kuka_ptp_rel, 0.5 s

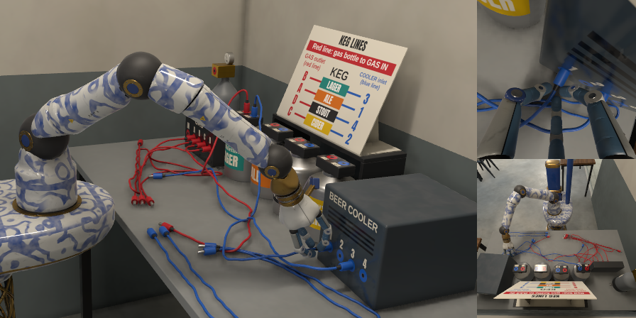R joints 62 51 29 82 -4 29 49, 579 -381 828, 49 -2 -87, -5 -100 -1, 14, tips 0 -17 147, 9 9 145, -14 8 146. Torso joints 466. Base. Camera -202 -1406 1478, 46 83 -33, 88 -46 6

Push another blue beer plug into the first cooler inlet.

PTP_REL {A1 0.58, A2 -1.12, A3 0.31, A4 1.04, A5 0.24, A6 0.14, A7 -0.09}
GRIP(23.5)
SET_index({index_x 1.1, index_y -1.4, index_z 0.0})
